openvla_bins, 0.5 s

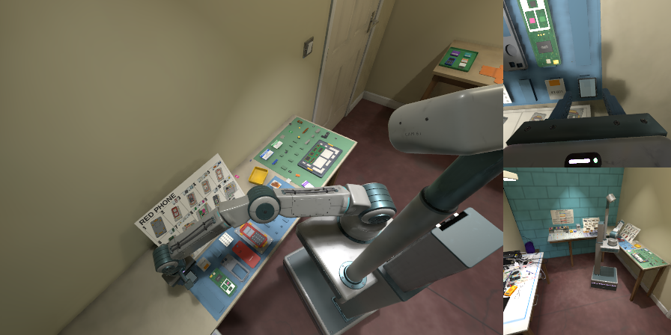R -252 426 889, 9 61 78, -64 64 -42, 58. Base. Camera 985, -8 -61 -79

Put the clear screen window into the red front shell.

129 134 134 128 128 128 108 128 128 128
